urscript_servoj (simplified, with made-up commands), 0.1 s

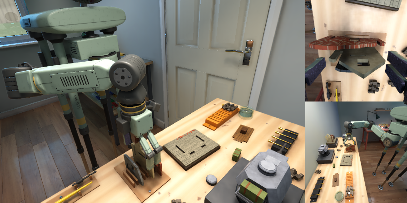R joints 78 104 -79 107 -73 96 -55, 656 -176 84, 0 0 -100, 100 -6 0, 112. Torso joints 590. Camera 961 -397 444, -64 61 -46, 71 70 -7
servoj([1.3557, 1.8182, -1.3844, 1.8609, -1.2773, 1.6767, -0.9683])
rq_move(17)
set_torso([0.590])

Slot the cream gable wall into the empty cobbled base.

servoj([1.3587, 1.8028, -1.4022, 1.8755, -1.2973, 1.6590, -0.9642])
